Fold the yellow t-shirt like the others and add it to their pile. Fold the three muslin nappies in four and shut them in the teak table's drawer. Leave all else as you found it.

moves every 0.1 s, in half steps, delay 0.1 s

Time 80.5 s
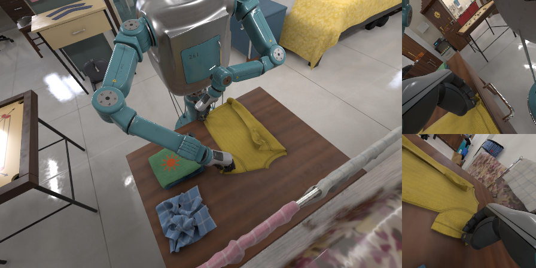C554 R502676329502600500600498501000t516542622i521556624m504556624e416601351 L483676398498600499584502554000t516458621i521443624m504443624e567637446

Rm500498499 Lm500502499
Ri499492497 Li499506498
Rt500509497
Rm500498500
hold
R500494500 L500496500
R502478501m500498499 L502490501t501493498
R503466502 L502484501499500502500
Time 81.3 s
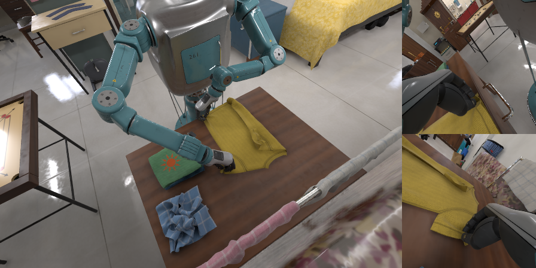C554 R502675329502600500600498501000t516541622i520556624m504555624e417600351 L483676398498600499584502554000t516458621i521443624m504444623e567637446

R507462505t501510497 L503484499i500507498m500502500
R508466506 L504486501498500503500
R513466506i500491497 L505486503
R514466507m500498499e505476496 L504486505498500503500t500492497i499508497m500502499
R516466511m500497499 L505488503497500505500
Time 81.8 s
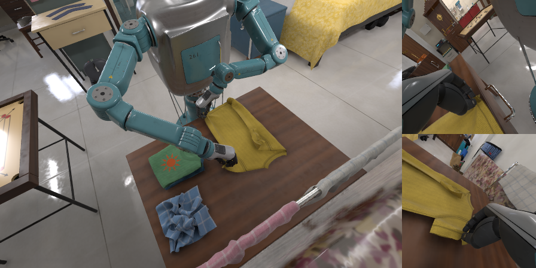C554 R505666330502600500600498500000t516542623i521557625m504555624e416596350 L484672399496600497584505554000t516458622i521443624m504445624e569636447

R520470514 L507488505497500505500
R521472515i500490497 L508488506497500505500
R519478511t500510496 L507490505497500505500t501492497
R508488506
Rt500511496m500498500
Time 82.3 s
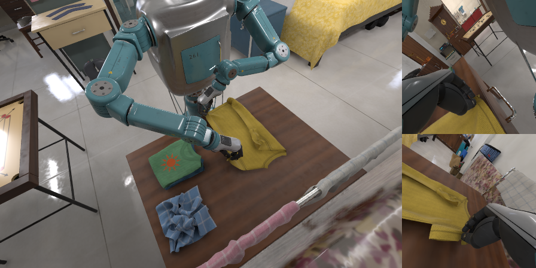C554 R509659333502600500600498500000t516542623i522556625m504553623e418591349 L486669400492599494584510554000t516458622i520443624m504445623e572636450

hold
Ri498490496
Rt500512496m501498499
R502500501
R514490507 L505496503498500503500
R527478517i500489496m500497499 L510492507495500507500
R534472521 L513490509493500510500
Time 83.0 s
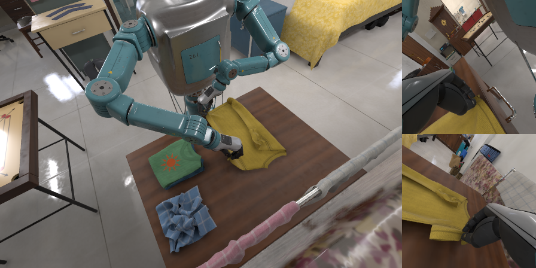C554 R510658333502600500600498500000t516542623i520557625m505553624e419591349 L486669400491599494584511554000t516458622i520443624m504445623e573636450

R535474524 L514490507493500510500
R539478524t501512495 L514490507493500510500
R539482524i499489496e537482499 L516492509493500510500
R541484526501500503500 L515496510493500510500
R541486526 L515496510492500512500
